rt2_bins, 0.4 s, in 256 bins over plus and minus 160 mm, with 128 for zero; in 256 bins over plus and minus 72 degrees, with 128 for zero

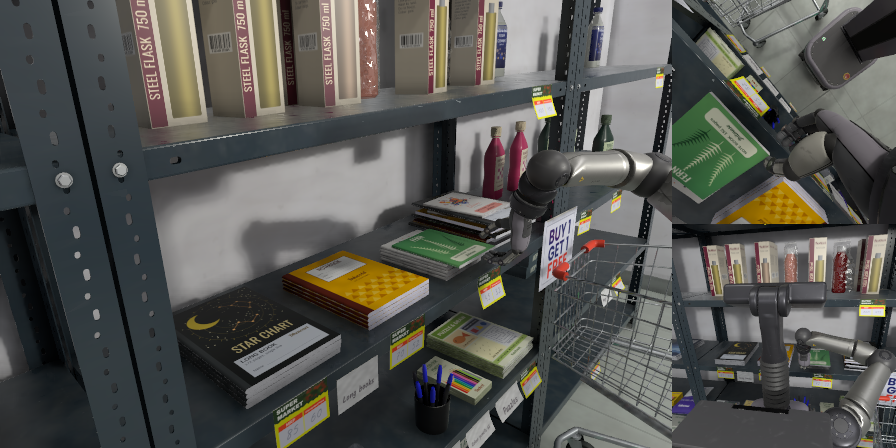R 486 -58 97, 88 0 -47, -47 1 -88, 27, tips 13 20 104, 17 59 105, 4 59 105, -11 60 102. Base. Camera 59 776 459, 68 -65 -32, -70 -71 -5

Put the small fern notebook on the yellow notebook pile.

0 145 90 120 129 132 127 171 128 128 128 128 128 128 128 128 128 128 128 128 128 128 128
